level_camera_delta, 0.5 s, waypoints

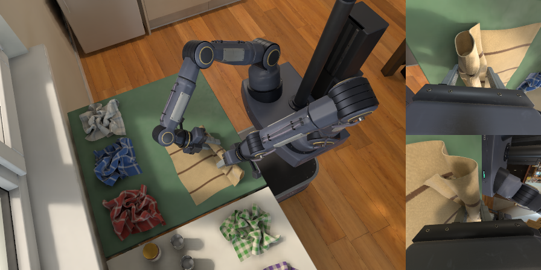R 18 1025 511, 82 56 10, 53 -82 24, 26. L 65 1039 438, -40 91 9, -86 -34 -38, 65. Base. Camera 1867, -3 88 48, 100 3 0

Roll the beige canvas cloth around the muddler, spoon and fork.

R500500500500500500491 L506505502502500496489
